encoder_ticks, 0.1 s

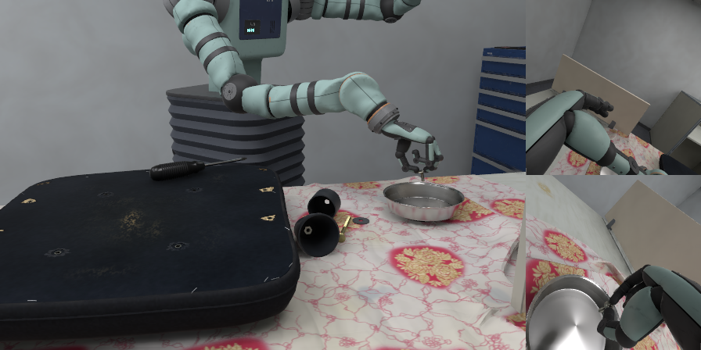R joints 42 13 -1 64 23 -57 24, 674 -236 83, 22 0 -98, 98 1 22, 2, tips 15 28 90, 15 48 92, 5 37 55. L joints 69 57 -38 93 -88 45 -131, 576 74 477, -13 -95 -30, -99 12 2, 81, tips 13 10 103, 18 -89 104, 3 -89 105. Torso joints 274. Camera 983 -1083 354, -61 73 -29, 77 63 -4
2521,2197,2038,2772,2313,1398,2319,2,15,28,90,15,48,92,5,37,55,2833,2694,1615,3106,1044,2559,553,81,13,10,103,18,-89,104,3,-89,105,274

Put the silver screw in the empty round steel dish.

2515,2195,2025,2728,2288,1461,2307,0,15,32,89,16,44,90,5,37,55,2833,2695,1615,3106,1044,2558,554,81,13,10,103,18,-89,104,3,-89,105,274
